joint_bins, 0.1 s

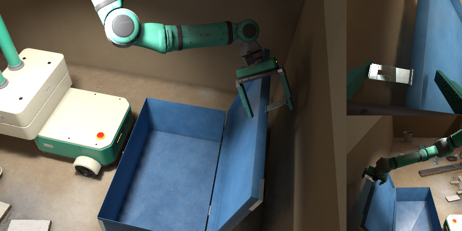R joints -133 -43 102 77 3 -75 129, 786 -172 679, 48 -44 -75, -85 -2 -53, 128. Camera 665 -987 1503, -17 64 -75, 97 26 0

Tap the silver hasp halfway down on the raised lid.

134 130 126 137 127 123 126 255
